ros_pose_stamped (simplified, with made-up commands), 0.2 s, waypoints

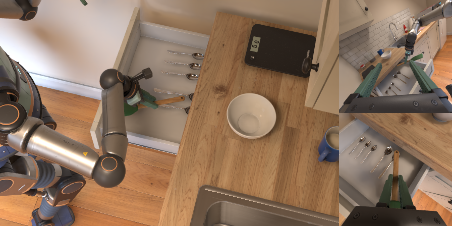R 470 -252 153, 51 -12 -85, -23 -97 0, 16. L 448 57 384, 14 -97 -21, -93 -5 -37, 80. Camera 82 -1012 1740, 23 39 -89, 86 -50 0
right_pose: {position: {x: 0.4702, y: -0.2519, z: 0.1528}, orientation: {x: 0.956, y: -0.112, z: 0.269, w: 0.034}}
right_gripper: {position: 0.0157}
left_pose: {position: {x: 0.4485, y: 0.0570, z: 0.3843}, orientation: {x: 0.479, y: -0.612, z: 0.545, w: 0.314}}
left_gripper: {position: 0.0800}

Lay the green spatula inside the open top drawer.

right_pose: {position: {x: 0.4961, y: -0.2444, z: 0.1141}, orientation: {x: 0.942, y: -0.187, z: 0.274, w: 0.057}}
right_gripper: {position: 0.0004}
left_pose: {position: {x: 0.4486, y: 0.0570, z: 0.3842}, orientation: {x: 0.479, y: -0.612, z: 0.545, w: 0.315}}
